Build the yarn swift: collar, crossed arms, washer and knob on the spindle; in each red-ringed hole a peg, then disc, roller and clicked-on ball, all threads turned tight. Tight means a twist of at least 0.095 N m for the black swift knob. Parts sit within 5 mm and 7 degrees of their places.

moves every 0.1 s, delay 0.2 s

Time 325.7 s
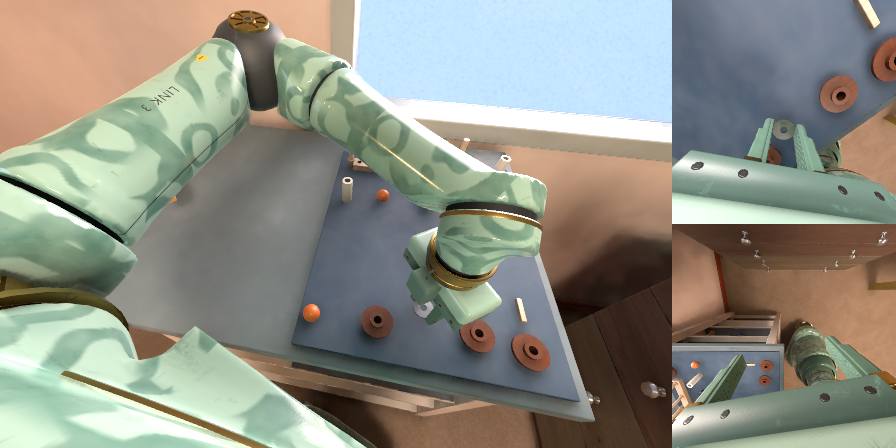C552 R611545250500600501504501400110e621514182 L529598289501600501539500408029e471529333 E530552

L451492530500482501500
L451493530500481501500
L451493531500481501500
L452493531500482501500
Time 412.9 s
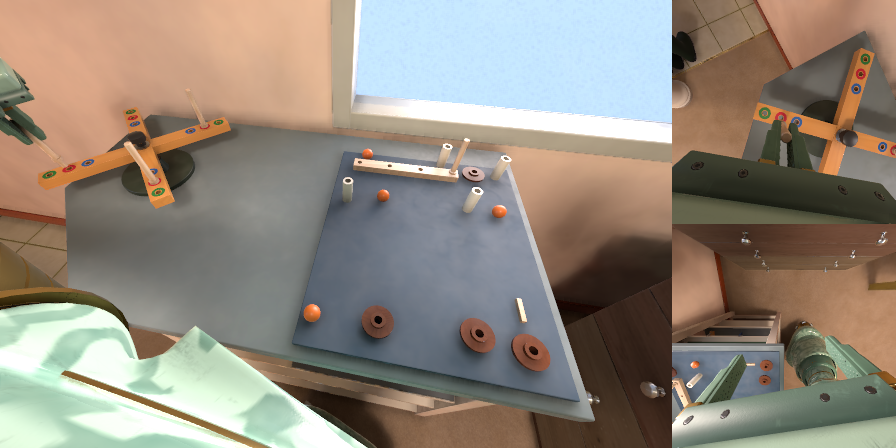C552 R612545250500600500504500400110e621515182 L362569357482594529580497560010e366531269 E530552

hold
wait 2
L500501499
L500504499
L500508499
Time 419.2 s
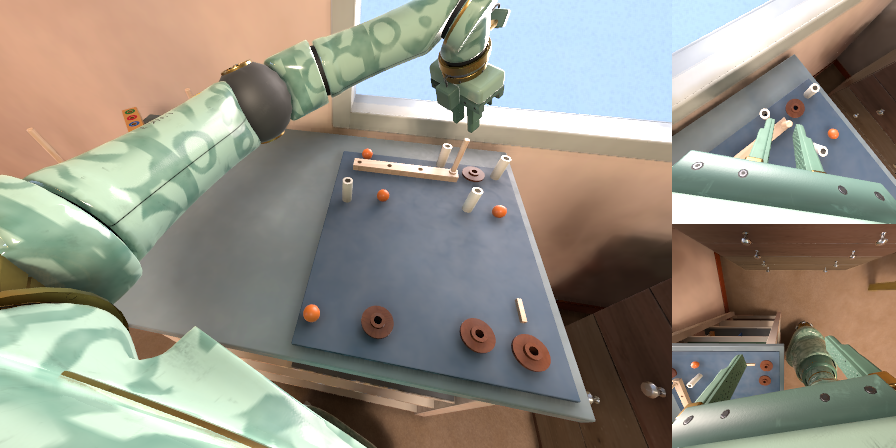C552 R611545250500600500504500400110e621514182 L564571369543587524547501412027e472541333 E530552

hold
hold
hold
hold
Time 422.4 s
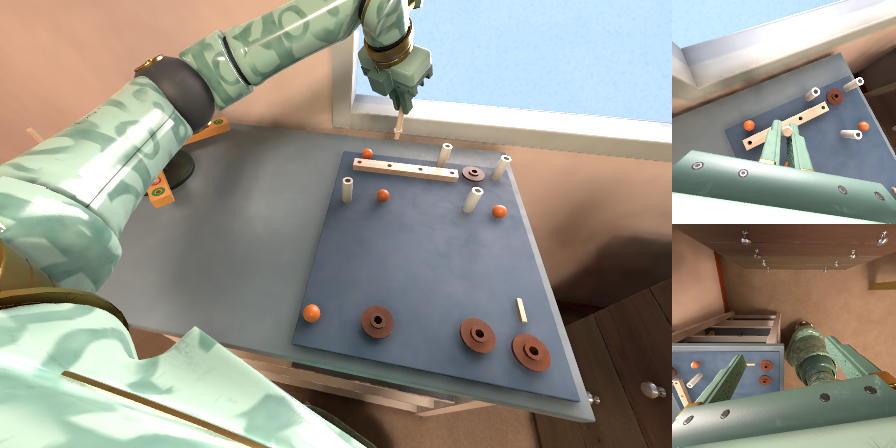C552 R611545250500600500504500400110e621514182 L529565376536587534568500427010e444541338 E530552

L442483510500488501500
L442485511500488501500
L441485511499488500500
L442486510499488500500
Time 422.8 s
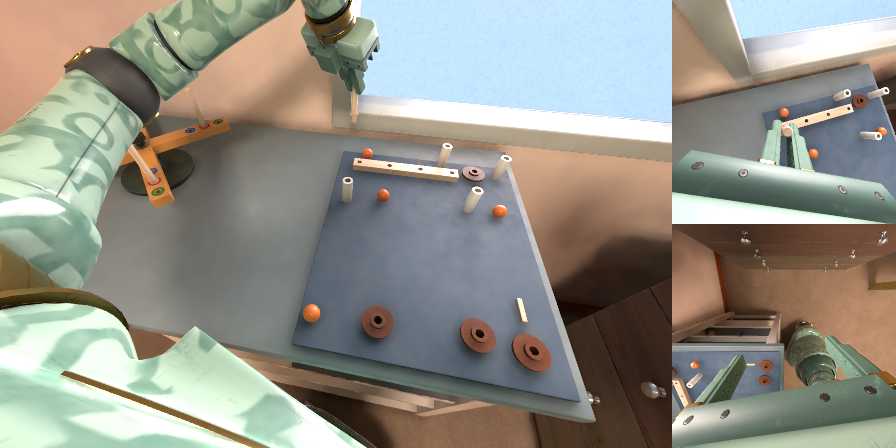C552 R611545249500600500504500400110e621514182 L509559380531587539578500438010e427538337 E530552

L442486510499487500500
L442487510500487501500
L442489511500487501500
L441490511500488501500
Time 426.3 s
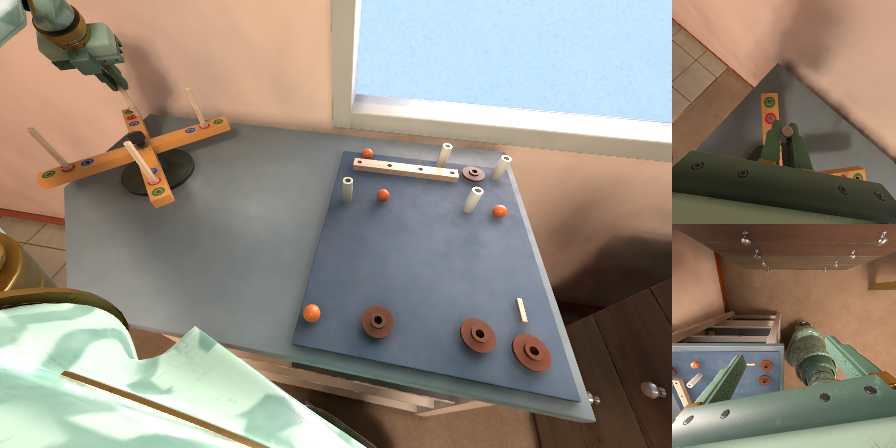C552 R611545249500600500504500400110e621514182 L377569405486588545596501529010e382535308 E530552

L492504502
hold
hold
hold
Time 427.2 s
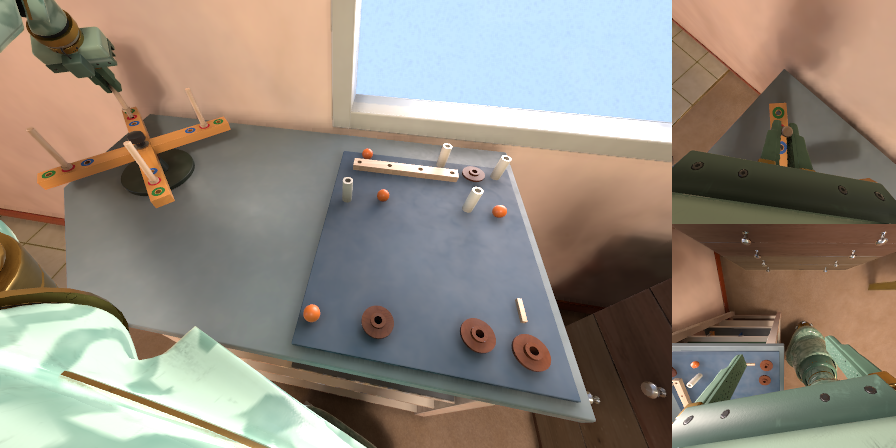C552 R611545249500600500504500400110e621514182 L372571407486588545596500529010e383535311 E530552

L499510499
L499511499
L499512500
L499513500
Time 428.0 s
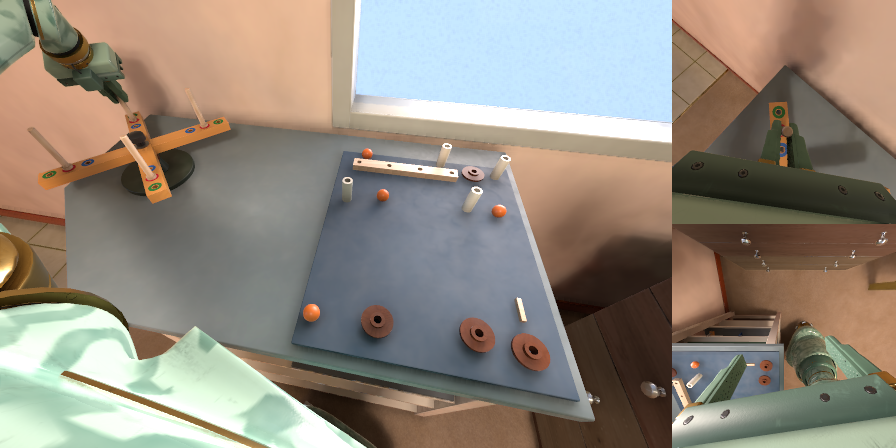C552 R611545250500600501504501400110e621514182 L371577408486588546596500529010e382536310 E530552

L499506501
L499507501
hold
hold
hold
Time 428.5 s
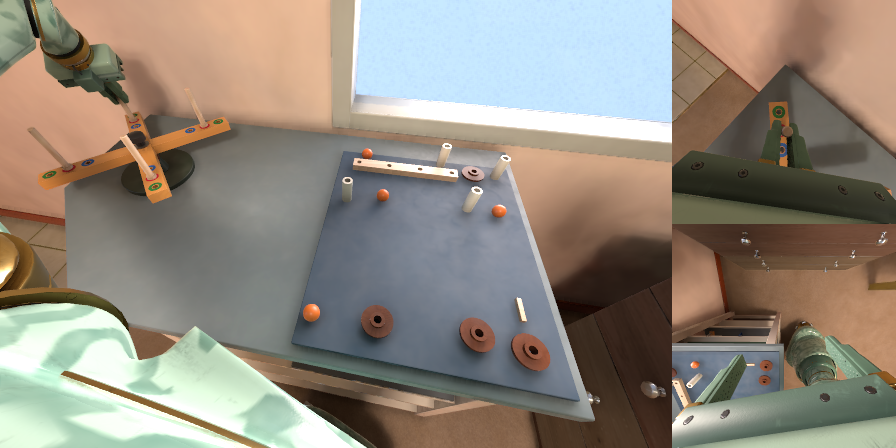C552 R611545250500600501504501400110e621514182 L371578408486588545596500529010e382536310 E530552

L500502500500499501500
L500499500501500501500
L500496499502500501500
L500494499502500501517
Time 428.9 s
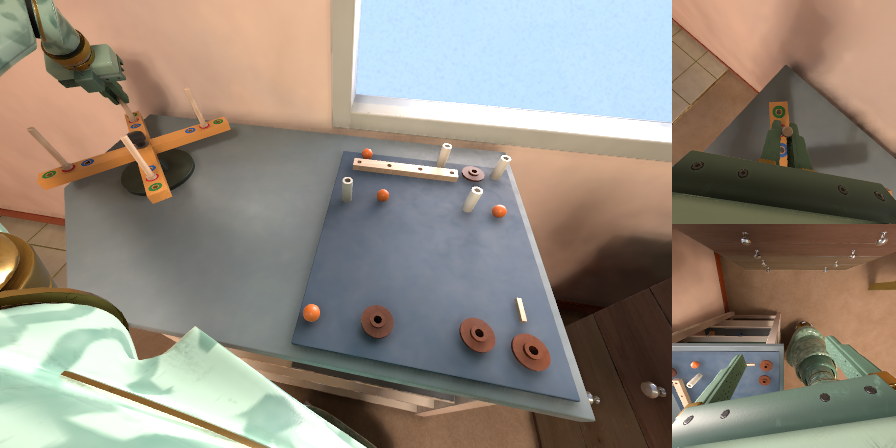C552 R611545250500600500504500400110e621514182 L372578407485588546596501529010e382536310 E530552

L500495499
hold
hold
L500497500
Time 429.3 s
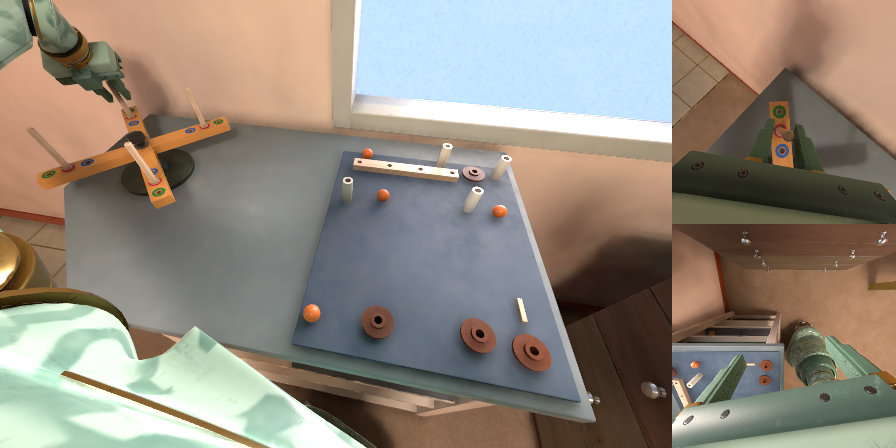C552 R611545249500600500504500400110e621514182 L372576407484587548596501529027e381536308 E530552

L500488499
L501477499
L503463497500501500500
L509456495500503500537
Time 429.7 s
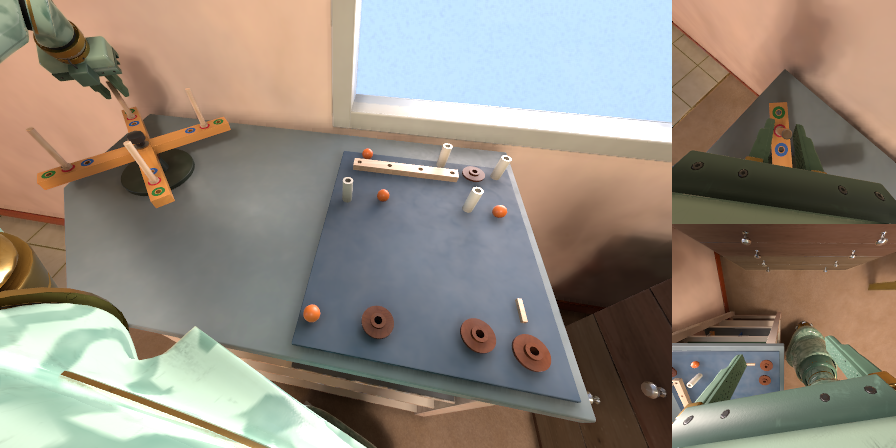C552 R611545249500600500504500400110e621514182 L372573407484587548596501529027e381535308 E530552

L524466486500509501500
L539483478499514502500
L547497472499516502500
L550504470498517501500
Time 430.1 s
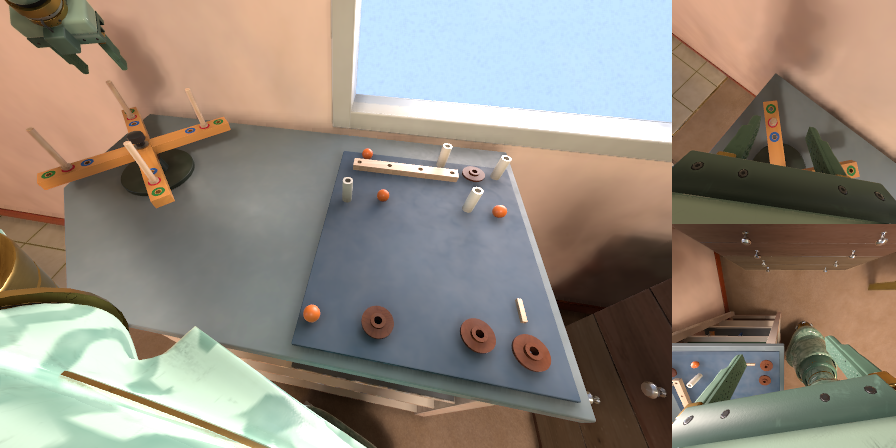C552 R611545249500600500504500400110e621514182 L379558403488586549598502521064e381533308 E530552

L551507469498518500500
L552507468498518500500e490500484
L552507468498518501500
L552507469498518501500
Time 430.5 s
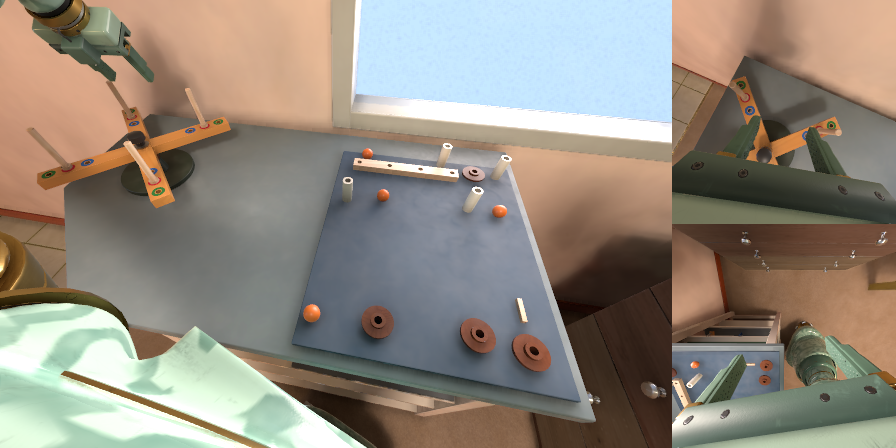C552 R611545249500600500504500400110e621514182 L399559391498587550600505497064e375531298 E530552

L550509469498518500500
L550509468498518500500
L551509467498518501500
L551508467498518501500
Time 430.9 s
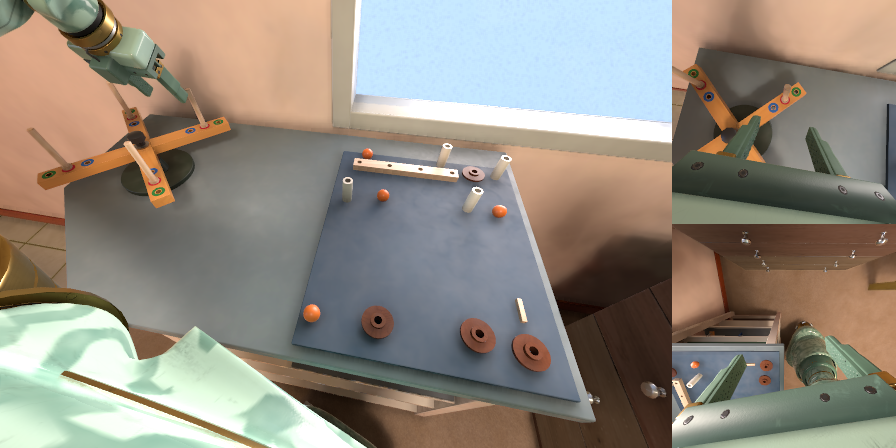C552 R611545250500600500504500400110e621514182 L420562378508588548596506472064e373531294 E530552

L551508468498518500500
L551509467497518500500
L550510467497517501500
L550510467498517501500
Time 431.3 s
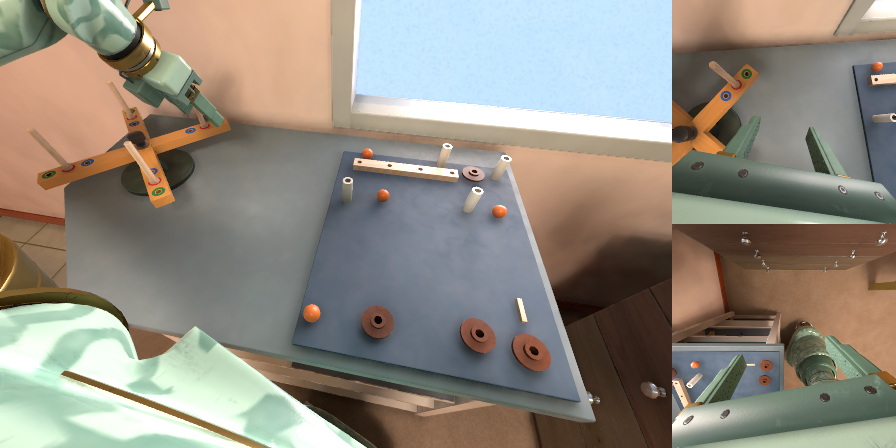C552 R611545250500600500504500400110e621514182 L440565364518589543586507449064e374531296 E530552

L550510466498518501500
L549510466498518501500
L548510466498517500500
L548511466498517500500e526506530
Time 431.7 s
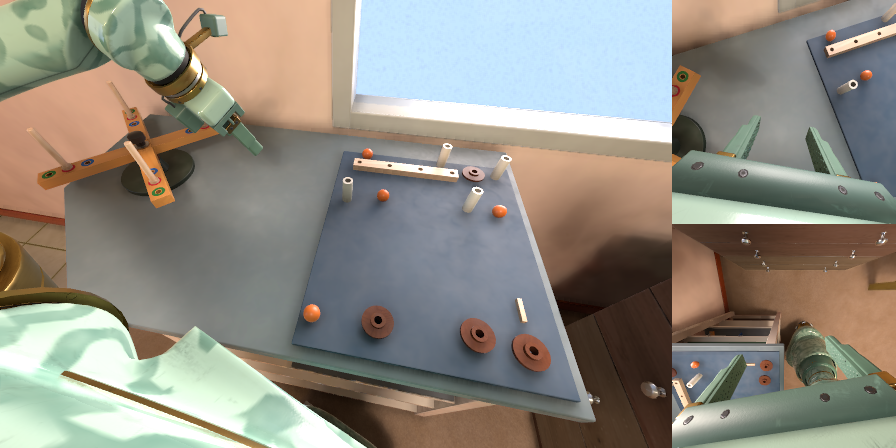C552 R611545250500600500504500400110e621514182 L461569350525590535570508429064e378533304 E530552

L548511466498518501500
L548510466499517501500
L547511465498517501500
L547512465498517501500
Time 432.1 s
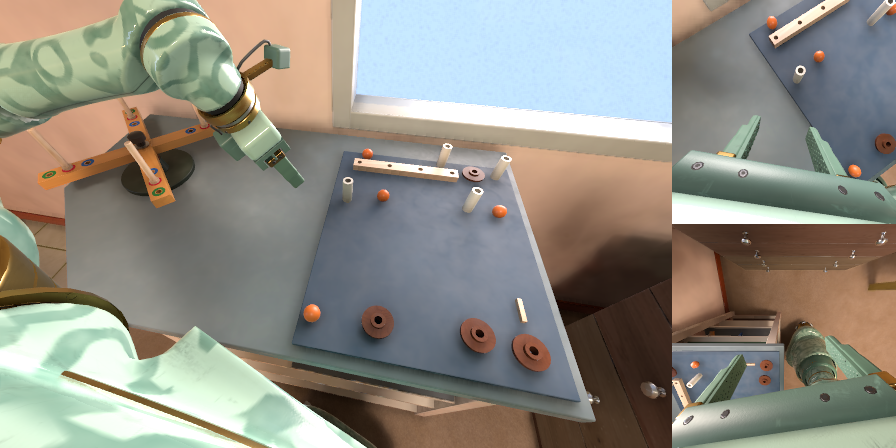C552 R611545250500600500504500400110e621514182 L480573336532591526551507414064e389536317 E530552

L546512466498517501500
L546512466499517501500
L545511465499517501500
L545512465499516501500
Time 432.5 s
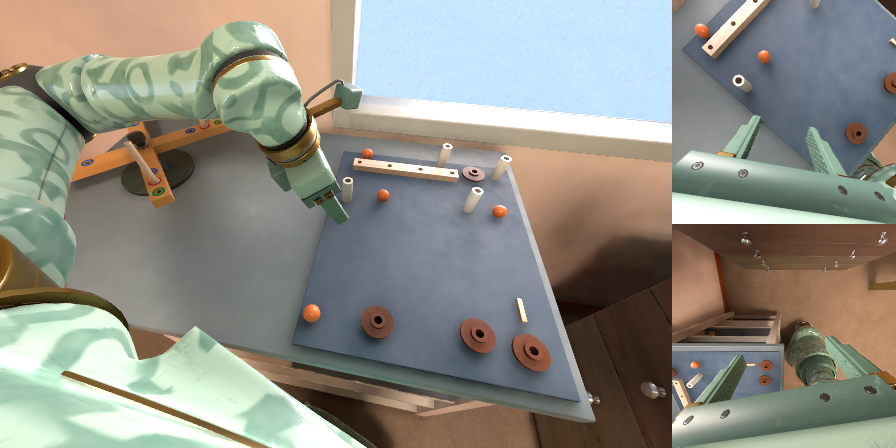C552 R611545250500600500504500400110e621514182 L500578322535592516528506404064e408541330 E530552

L545512465499516500500
L545512465498517500500
L544512465498517500500
L545513465499516501500
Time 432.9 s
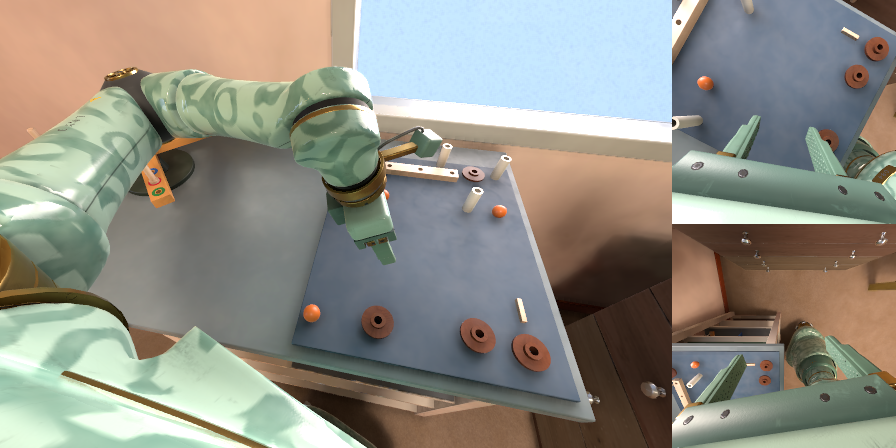C552 R611545250500600500504500400110e621514182 L518583307536593506505505400064e432545337 E530552

L545513466499516501500
L545513466499517500500
L543513466498516500500
L540513468498515500500
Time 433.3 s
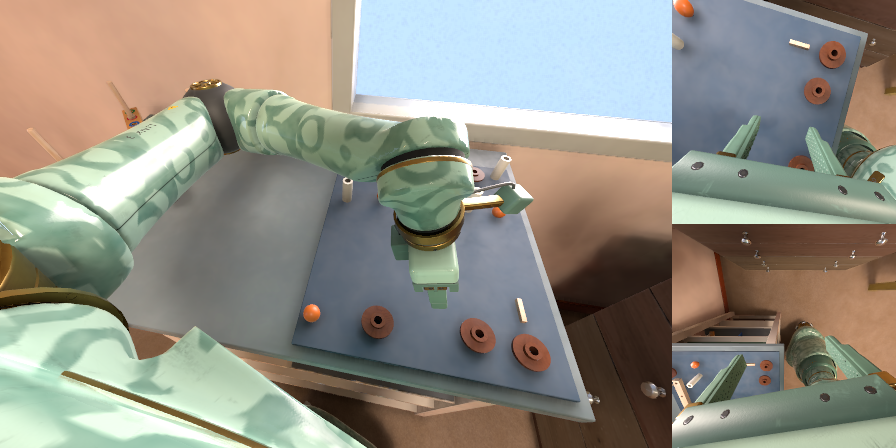C552 R611545250500600500504500400110e621514182 L537589292534594496481503402064e456548337 E530552

L531514476499511500500
L518515486499507500500
L508510495
L502504499500501499500
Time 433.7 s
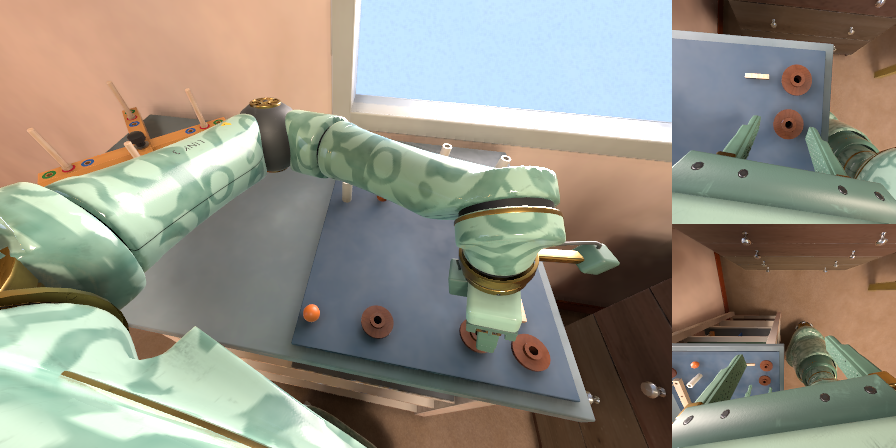C552 R611545250500600500504500400110e621514182 L552595280532594488462501407064e474551331 E530552

hold
hold
hold
hold
hold
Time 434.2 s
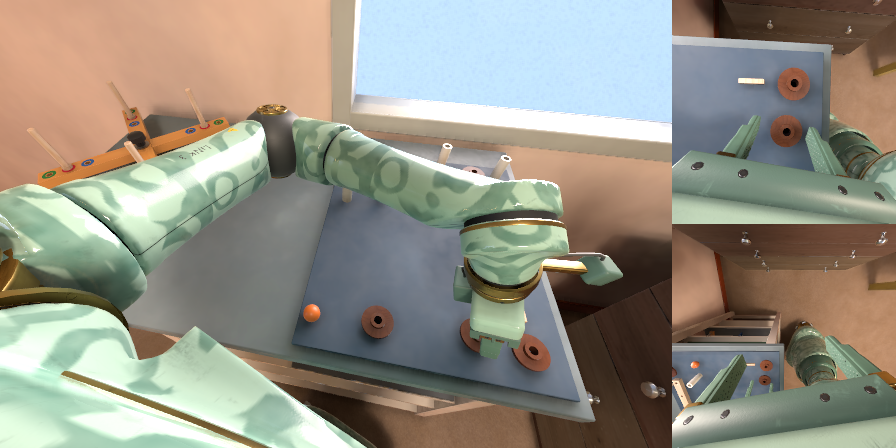C552 R611545250500600500504500400110e621514182 L553596279532594488461501408064e476552329 E530552

L498505497
L497511494
L497515495
L499514498
L500509500
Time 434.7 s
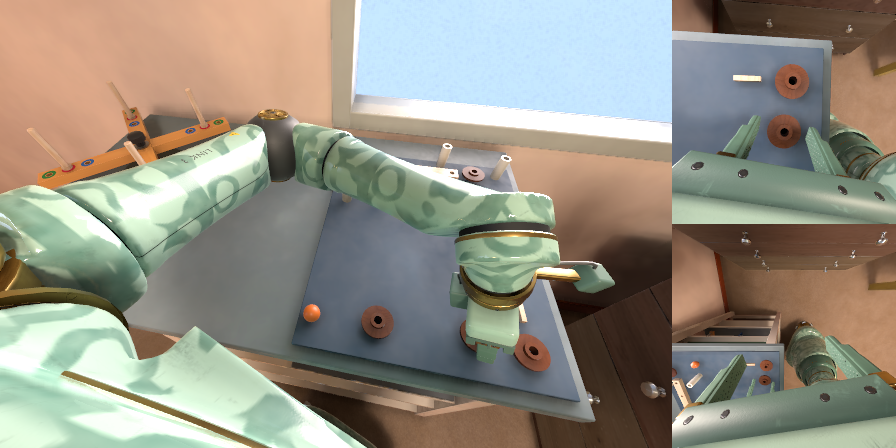C552 R611545250500600500504500400110e621514182 L552599278532594487461501408064e476554329 E530552

L500503500
L499500499
L499500499500500500472
hold
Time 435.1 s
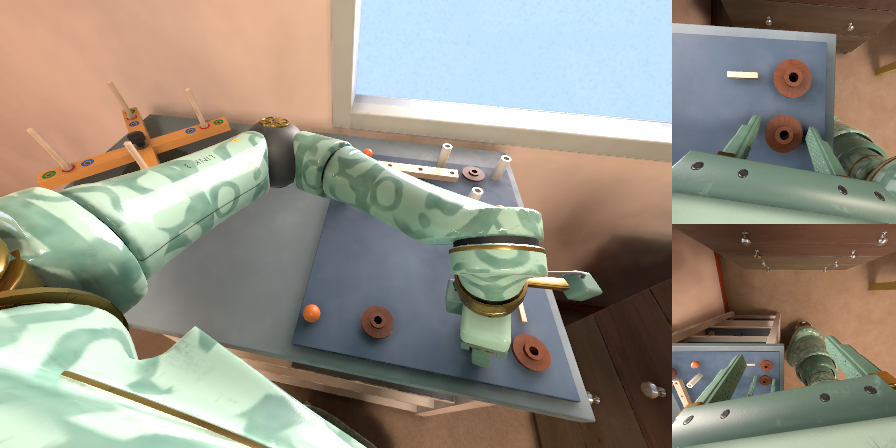C552 R611545250500600500504500400110e621514182 L552603278532594487461501408064e476556328 E530552

hold
hold
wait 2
L498489502500499500500
L493480505500498500500
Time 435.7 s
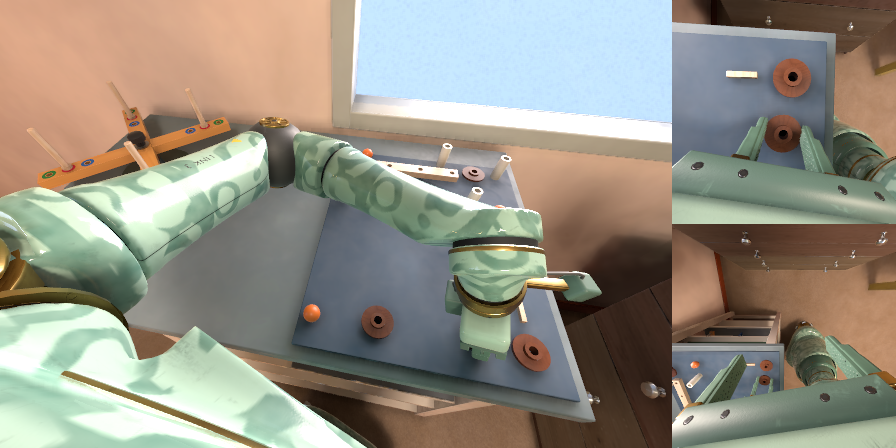C552 R611545250500600500504500400110e621514182 L552603278532594487461501408046e476556328 E530552

L480479516500493500500
L467484528500488500500
L459486535500486500500
L456487537500485501500
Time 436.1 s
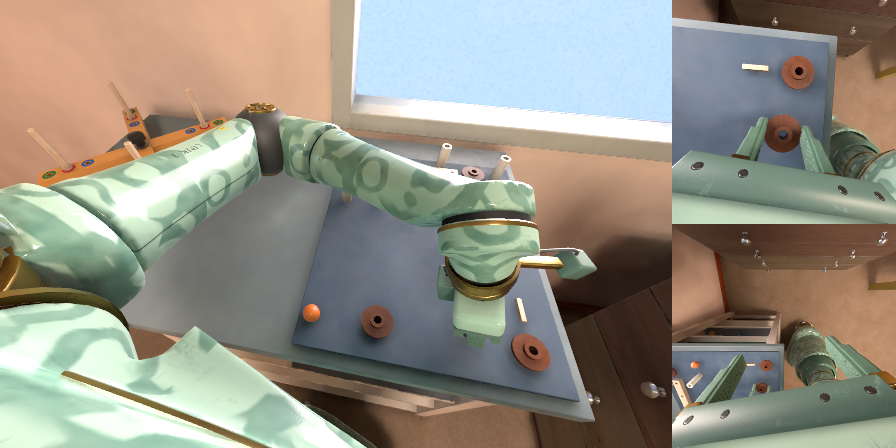C552 R611545250500600501504501400110e621514182 L547596282533594490467501406046e472553331 E530552

L456488536500485501500
L456488536500485501500
L456487537500485501500
L456487537500485501500
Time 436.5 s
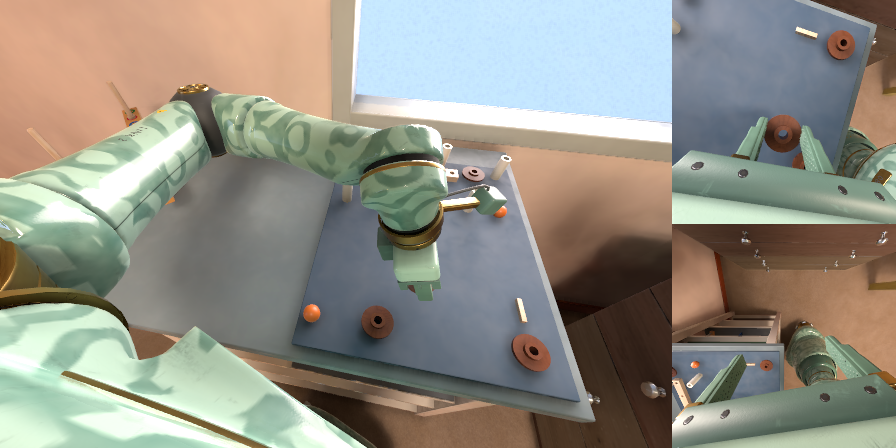C552 R611545250500600501504501400110e621514182 L529591298535594497488501401046e451549337 E530552

L456487537500484500500
L456487536500484500500
L456487536500485501500
L456487537500485501500
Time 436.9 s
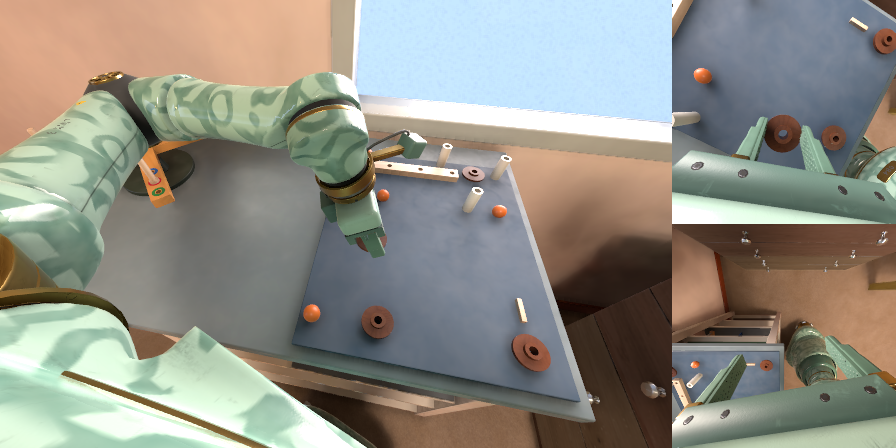C552 R611545250500600500504501400110e621514182 L511586313535594504510501401046e427545336 E530552

L456487537500485500500
L456488536500485500500
L456488536501485501500
L456487537501484501500
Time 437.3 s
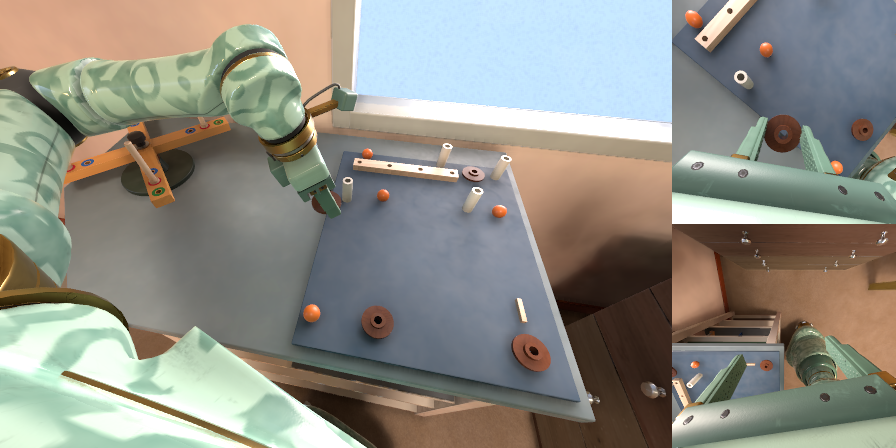C552 R611545250500600500504500400110e621514182 L496581327533594510529500404046e405541329 E530552

L456487537500484500500
L456487536500485500500
L456487536500485500500
L456487536501485501500
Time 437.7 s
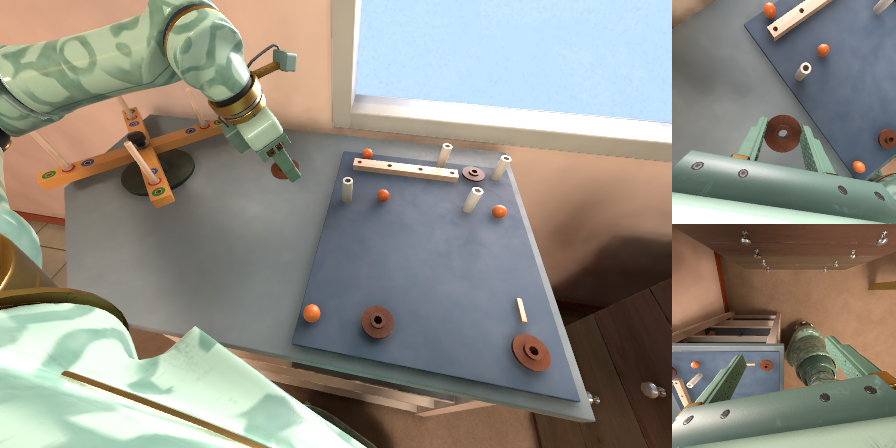C552 R611545250500600500504500400110e621514182 L475575344529594518552500414046e390537318 E530552

L456487535500485501500
L456487536500485500500
L456487536501485500500
L455487536501485501500
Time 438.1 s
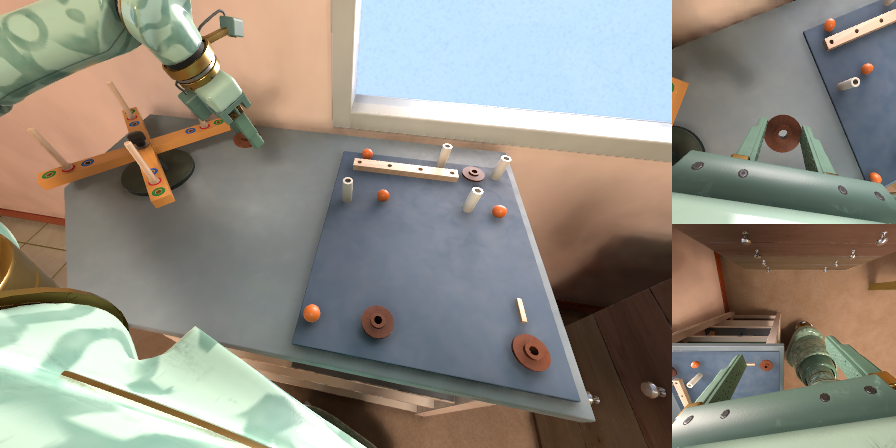C552 R611545250500600500504500400110e621514182 L457570359524594523569500427046e383535310 E530552

L456487535501485501500
L456488535500485500500
L457488535500485500500
L461489532501486501500
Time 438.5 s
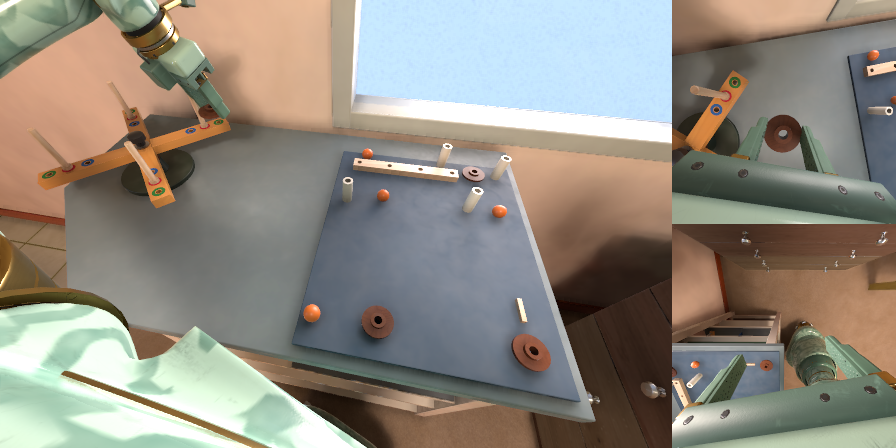C552 R611545250500600500504501400110e621514182 L441566373519594528581501441046e381534307 E530552

L471497524501489501500
L482504515501493501500
L491505508
L497502503
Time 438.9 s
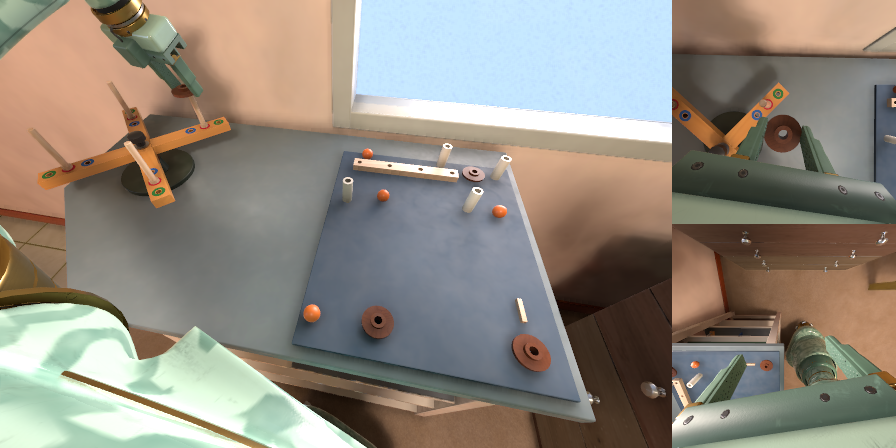C552 R611545250500600500504500400110e621514182 L424562386513594531591500459046e382534309 E530552

L500500500500500500500
hold
hold
L500500500
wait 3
L498499508
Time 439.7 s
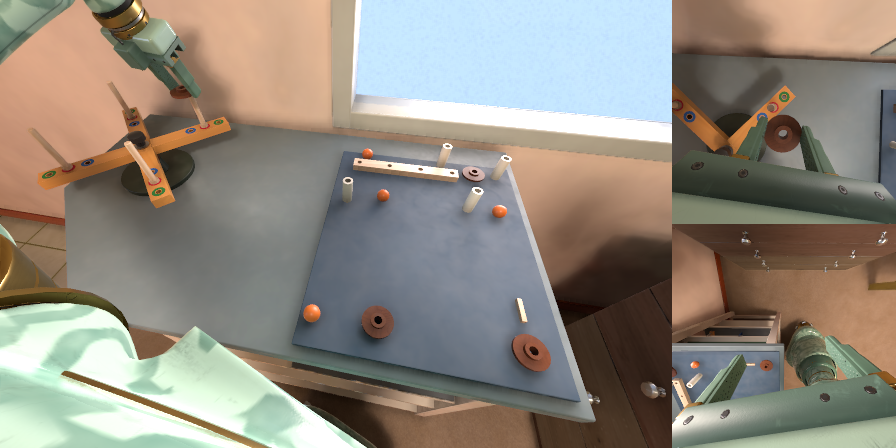C552 R611545250500600500504500400110e621514182 L423564388512594532592501461046e382534309 E530552

L496499517
L494500522
L494502521
L496504513
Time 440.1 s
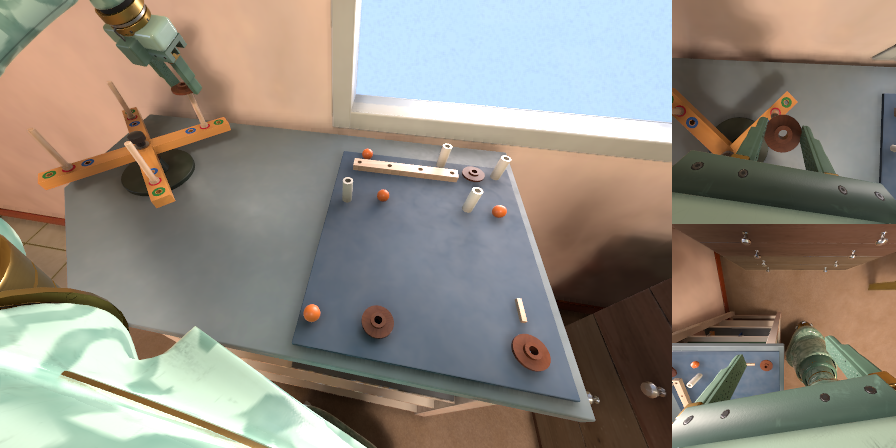C552 R611545250500600500504500400110e621514182 L422563392513594531592501460046e384534312 E530552

L498507504
L499509500
L500509499
hold
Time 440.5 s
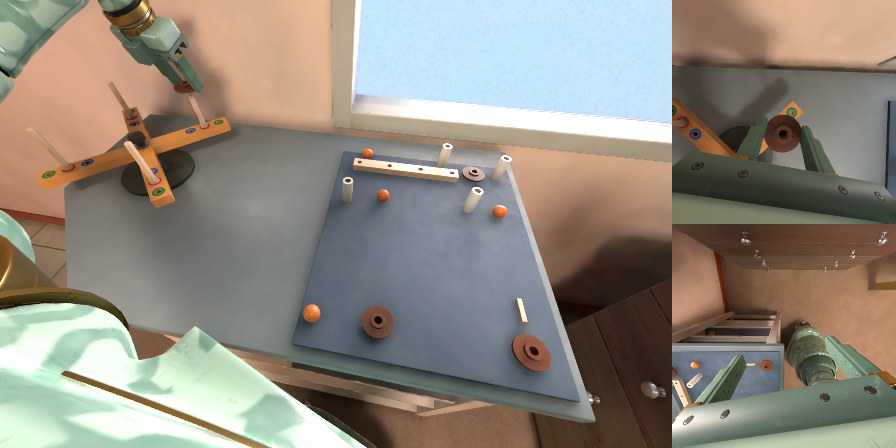C552 R611545250500600500504500400110e621514182 L420566397512594531592501461046e387535315 E530552

hold
hold
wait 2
L500507500
L500515500
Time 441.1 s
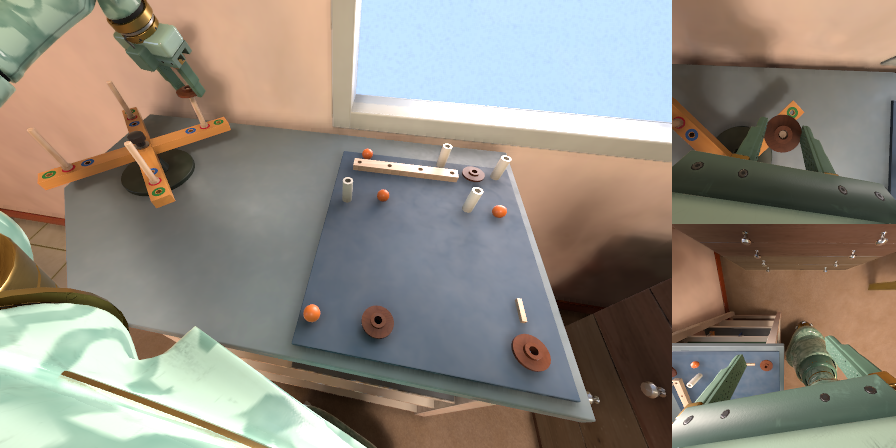C552 R611545250500600500504500400110e621514182 L420568397512594531592501460046e387536314 E530552

L500521500
L500523501
L500524500
L500522500500499500500
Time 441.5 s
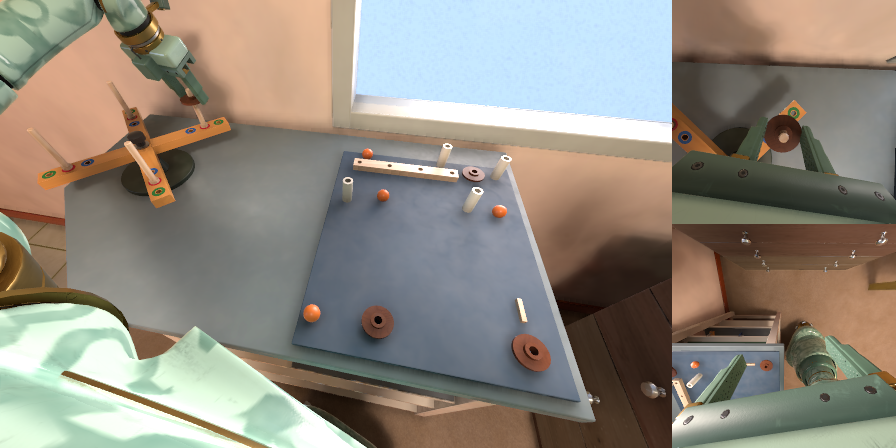C552 R611545250500600500504500400110e621514182 L421573397512594531592501460046e386537314 E530552

L500519500
L500515500
L499509500
L499503500501500500516
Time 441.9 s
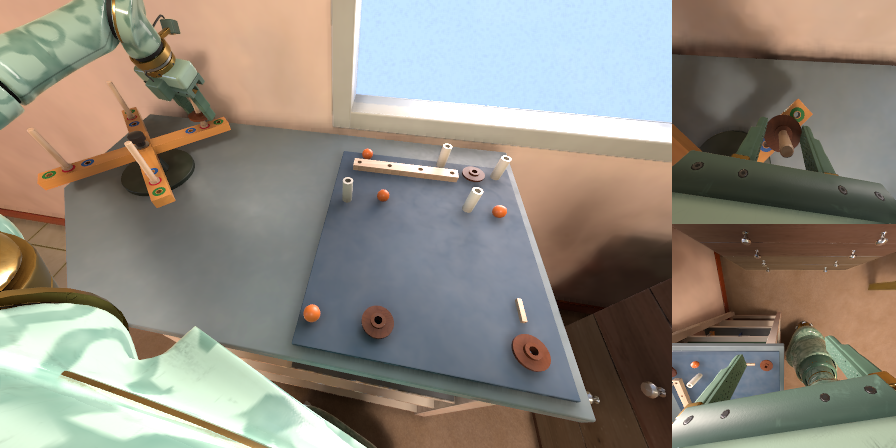C552 R611545250500600500504500400110e621514182 L421583397512594531592501461046e385538313 E530552

hold
L500500499
hold
hold
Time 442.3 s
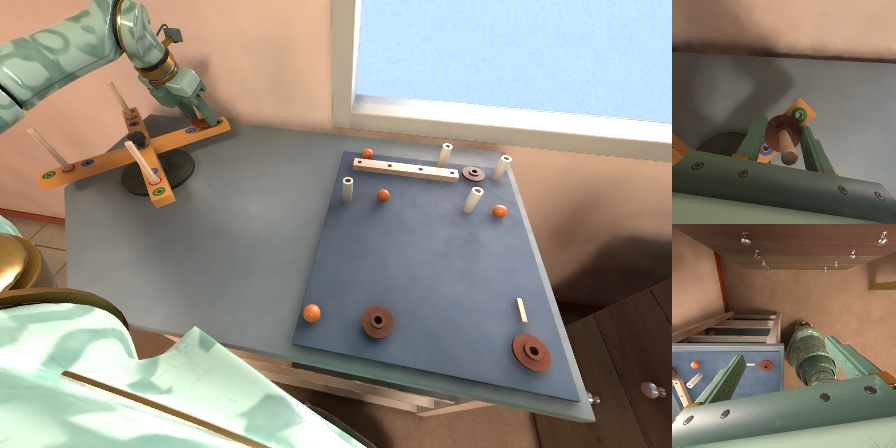C552 R611545250500600500504500400110e621514182 L421585397512594532592501461046e385538313 E530552

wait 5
L501499500
hold
hold
hold
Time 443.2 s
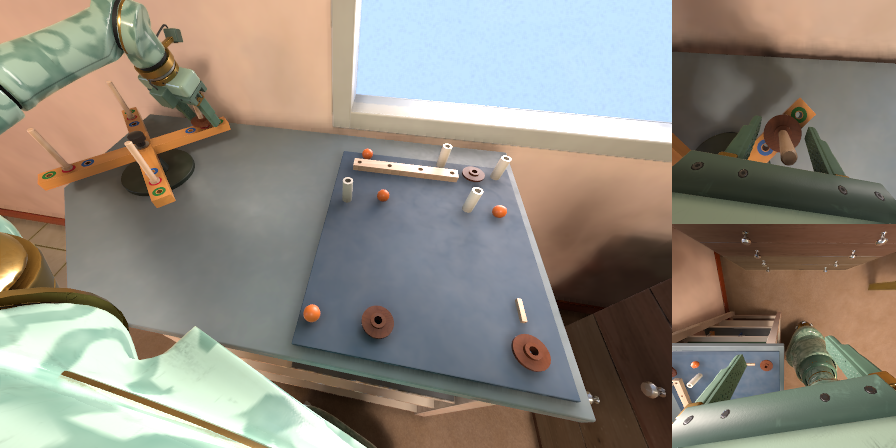C552 R611545250500600500504500400110e621514182 L421586397512594532592501461062e385538312 E530552

L500489500
L500477499
L501462498499501500500e503491504
L503453496499502500500
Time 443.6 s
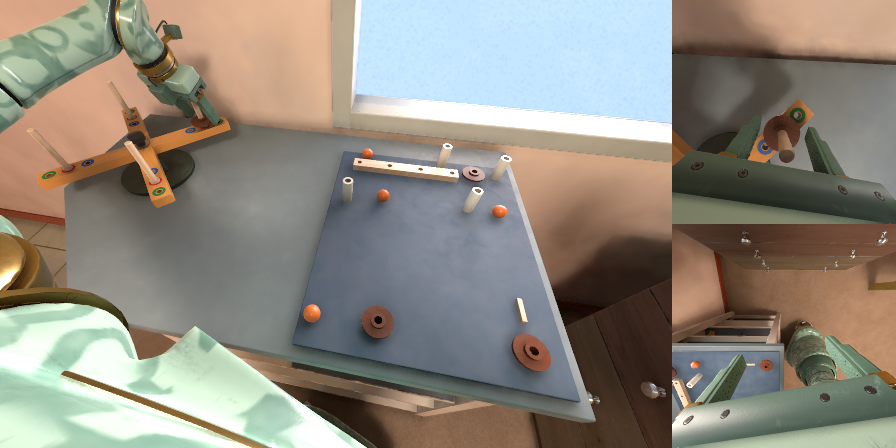C552 R611545250500600500504500400110e621514182 L421584397512594532592501461062e385538313 E530552

L512452490500505501500
L523459482499510501503
L533476475499515502500
L540492469499518502500
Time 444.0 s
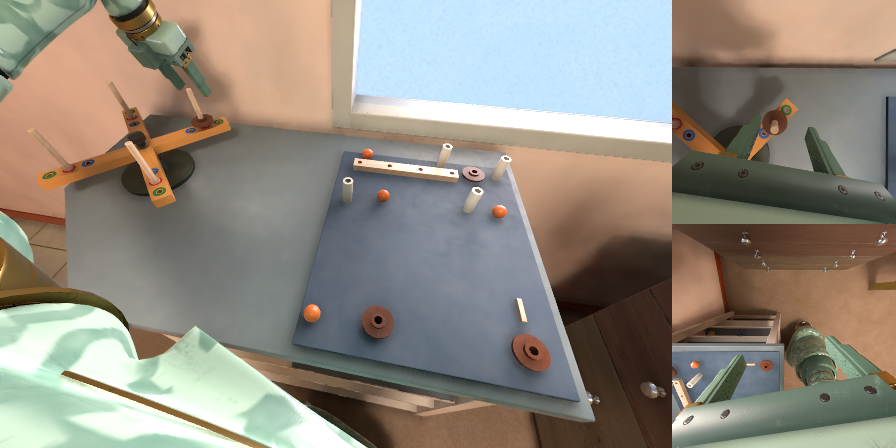C552 R612545250500600500504500400110e621514182 L424564395513594531590502456062e387535314 E530552

L543504466499518502500
L543509464499519502500
L543512463498519502500
L542513462498519501500
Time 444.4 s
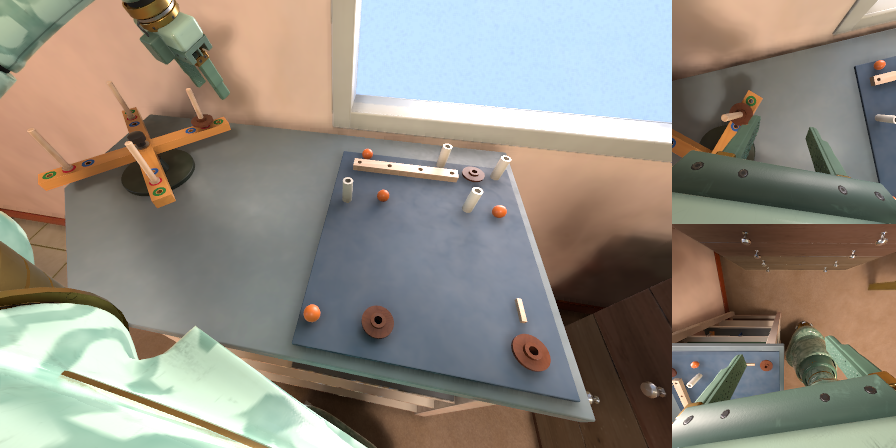C552 R612545250500600500504500400110e621514182 L440561382517595527577504436065e387534315 E530552

L541513461498519501500
L540514461499518502500
L539514459499518502500
L538515459498518501500
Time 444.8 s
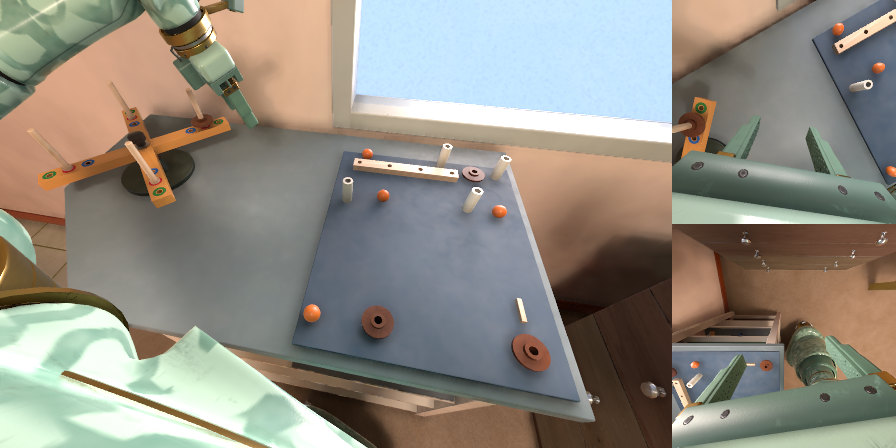C552 R612545250500600500504500400110e621514182 L457566366520596520557505418065e388535315 E530552

L537515458498517501500e512502511
L537516457498517501500
L535515457499517502500
L534516456499517502500
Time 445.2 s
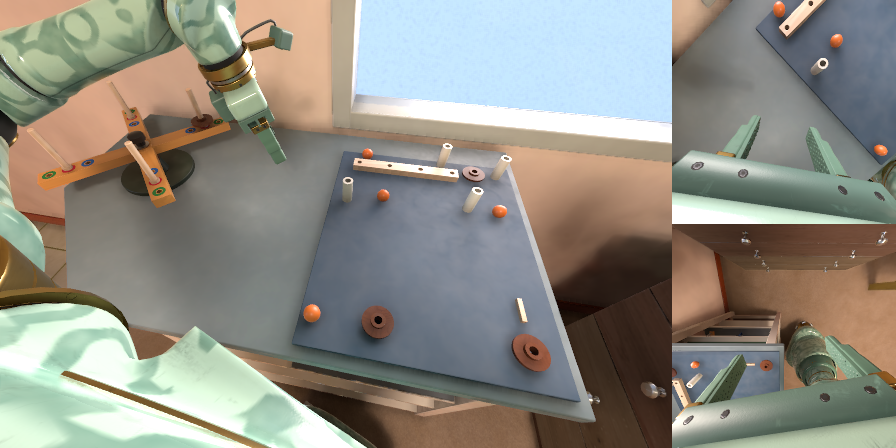C552 R611545249500600500504500400110e621514182 L473572349522597514535505406065e392536319 E530552

L532516456499516501500
L531517455498515501500
L529517455498515502500
L529517455499515502500
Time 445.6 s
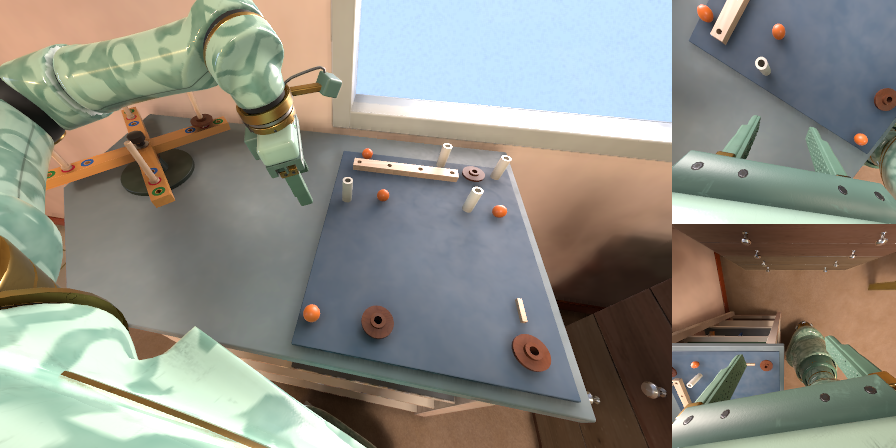C552 R611545249500600500504500400110e621514182 L485578333522597508514505401065e401539326 E530552

L528517454499515501500
L528517454499514501500
L527517454499514501500
L527517454499514502500
